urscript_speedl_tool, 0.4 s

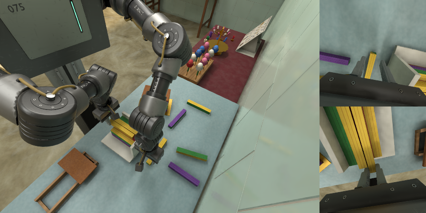R -205 650 406, 0 100 0, -55 0 -83, 18. L -10 670 233, 0 100 0, -83 0 56, 42. Base. Camera 741, 4 79 61, 100 -5 0

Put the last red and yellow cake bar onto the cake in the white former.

speedl(in_tool([0.032, -0.001, 0.000, 0.00, 0.00, 0.00]), a=5) # right
rq_move(220) # right
speedl(in_tool([-0.002, 0.001, 0.096, 0.00, 0.00, 0.00]), a=5) # left
rq_move(159) # left
set_base([0.000, 0.000, 0.000])
